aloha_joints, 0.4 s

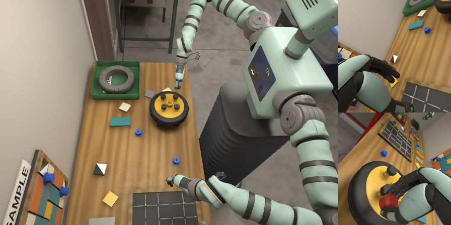R joints 75 73 -98 124 91 -30 -3, 350 -158 1042, 0 -1 -100, 28 96 -1, 19, tips 12 24 104, 20 55 106, 5 56 105. L joints 10 89 -18 113 106 -53 3, 399 376 1103, 0 1 -100, -83 56 1, 47, tips 13 -9 105, 20 -69 106, 6 -69 105. Torso joints 408. Base. Camera 522 587 1898, -11 -55 -83, -99 6 9
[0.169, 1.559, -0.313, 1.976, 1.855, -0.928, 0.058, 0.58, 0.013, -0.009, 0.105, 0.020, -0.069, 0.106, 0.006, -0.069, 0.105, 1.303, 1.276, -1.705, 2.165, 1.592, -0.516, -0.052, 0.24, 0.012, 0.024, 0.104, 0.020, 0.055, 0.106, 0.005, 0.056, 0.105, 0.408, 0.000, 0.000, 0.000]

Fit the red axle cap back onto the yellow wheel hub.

[0.163, 1.564, -0.308, 1.981, 1.857, -0.923, 0.057, 0.58, 0.013, -0.010, 0.105, 0.020, -0.068, 0.106, 0.005, -0.068, 0.105, 1.322, 0.996, -1.607, 1.883, 2.009, -0.675, -0.458, 0.06, 0.014, 0.037, 0.100, 0.018, 0.047, 0.103, 0.005, 0.050, 0.103, 0.408, 0.000, 0.000, 0.000]
